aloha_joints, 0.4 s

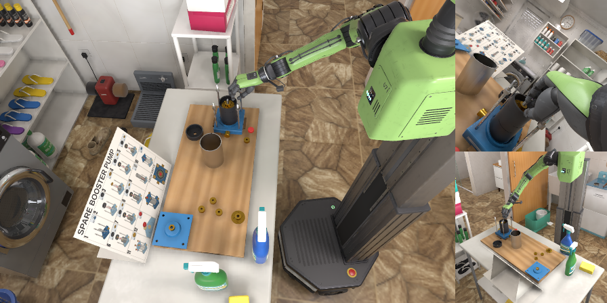R joints -26 50 94 -3 45, 435 -421 187, 46 -4 -89, 89 8 46, 12, tips 14 33 125, 24 60 125, 6 61 125, -10 40 66. Torso joints 940. Base. Camera 485 478 1169, 1 -54 -84, -99 9 -7
[-0.457, 0.873, 1.646, -0.059, 0.787, 0.13, 0.014, 0.033, 0.125, 0.024, 0.060, 0.125, 0.006, 0.061, 0.125, -0.010, 0.040, 0.066, 0.940, 0.000, 0.000, 0.000]

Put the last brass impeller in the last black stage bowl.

[-0.480, 0.920, 1.672, -0.052, 0.822, 0.12, 0.015, 0.034, 0.125, 0.024, 0.061, 0.125, 0.006, 0.061, 0.125, -0.010, 0.041, 0.065, 0.940, 0.000, 0.000, 0.000]
